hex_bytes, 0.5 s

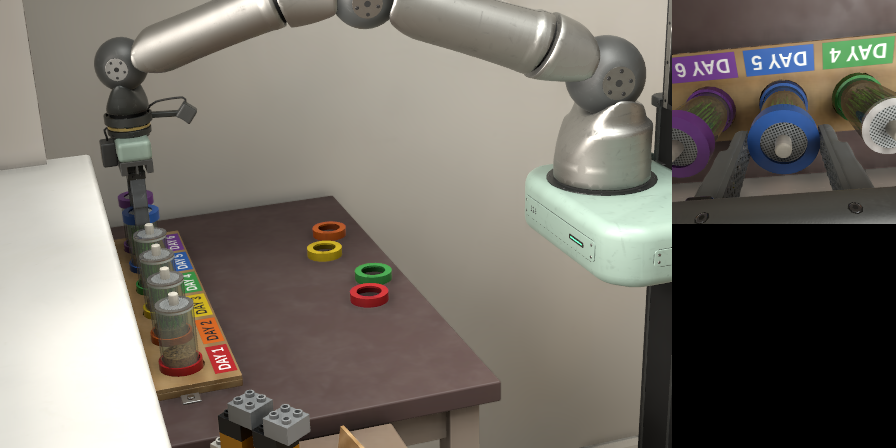R -324 551 1545, 0 100 0, 27 0 -96, 54. Camera 659, -2 36 93, 100 5 0

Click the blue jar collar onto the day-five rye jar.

80F7FB836800800800691
